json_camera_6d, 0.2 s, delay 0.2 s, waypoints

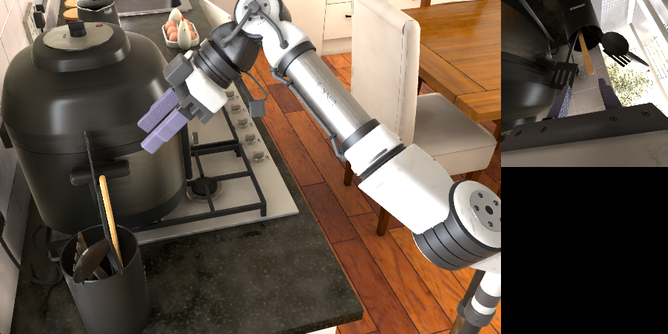R -143 -49 664, -72 66 21, 27 55 -79, 50. Camera 1635, -1 -79 -62
{"arm": {"position": [-0.143, -0.049, 0.664], "rotation": [0.641, 0.515, 0.569, 0.267, 0.545, -0.795], "gripper": 0.050}}

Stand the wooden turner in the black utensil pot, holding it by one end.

{"arm": {"position": [-0.133, -0.060, 0.660], "rotation": [0.646, 0.508, 0.570, 0.268, 0.548, -0.793], "gripper": 0.050}}
